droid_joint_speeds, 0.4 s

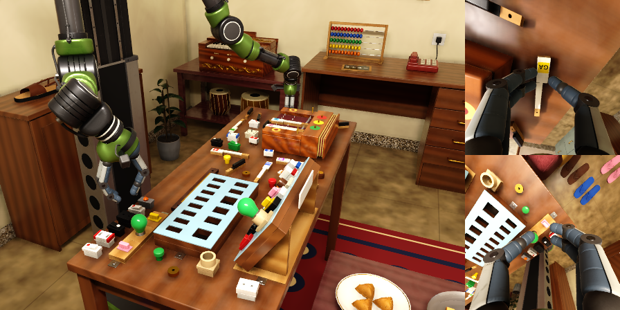R joints 36 4 97 41 -106 89, 443 -397 1020, 0 0 -100, -42 -91 0, 24, tips 0 -21 145, 12 20 147, -12 20 147. L joints 59 21 44 -44 -52 -97, 286 682 844, 0 -1 -100, -48 88 -1, 18, tips 0 18 146, 12 -17 147, -12 -17 147. Torso joints 839. Base. Camera 1099 -889 1511, -52 72 -45, 81 58 0

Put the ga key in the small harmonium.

[0.00, 0.00, 0.00, 0.00, 0.00, 0.00, 0.81, 0.000, 0.000, 0.000, 0.000, 0.000, 0.000, 0.000, 0.000, 0.000, 0.00, 0.06, -0.18, -0.07, 0.08, 0.11, 0.86, 0.000, 0.000, 0.000, 0.000, 0.000, 0.000, 0.000, 0.000, 0.000, 0.000, 0.000, 0.000, 0.000]
